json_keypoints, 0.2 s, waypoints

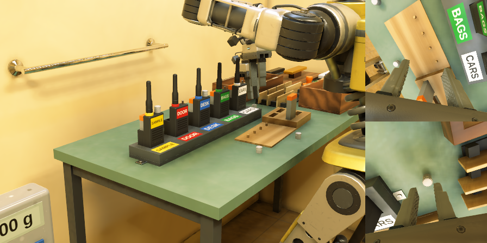R 470 -266 854, -17 1 -98, -6 -100 0, 25. L 330 -72 956, -19 8 -98, 82 -53 -20, 52. Base. Camera -425 1123 1276, 63 -71 -31, -75 -67 0
{"right": {"points": [490.9, -267.5, 972.0, 471.3, -243.4, 854.0, 468.7, -288.5, 853.8]}, "left": {"points": [352.1, -82.4, 1073.2, 359.7, -91.5, 948.4, 300.1, -53.1, 963.0]}, "base": [0.0, 0.0, 0.000]}

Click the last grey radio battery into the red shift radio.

{"right": {"points": [488.8, -271.2, 968.1, 468.9, -246.7, 850.2, 466.0, -291.7, 849.9]}, "left": {"points": [328.4, -128.8, 1059.6, 325.7, -154.9, 937.0, 285.7, -95.2, 946.6]}, "base": [0.0, 0.1, 0.000]}
